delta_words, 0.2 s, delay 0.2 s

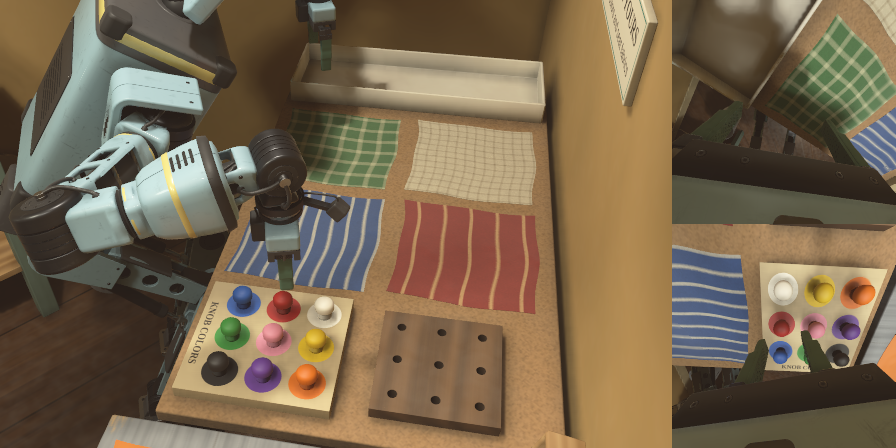R -84 805 778, 0 100 1, 10 1 -100, 47. L -41 768 1387, 0 100 0, 24 0 -97, 110. Base. Camera 1730, -1 67 74, 100 1 0

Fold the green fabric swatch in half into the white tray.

R right 1 L right 1 tipaway 0 B457486546
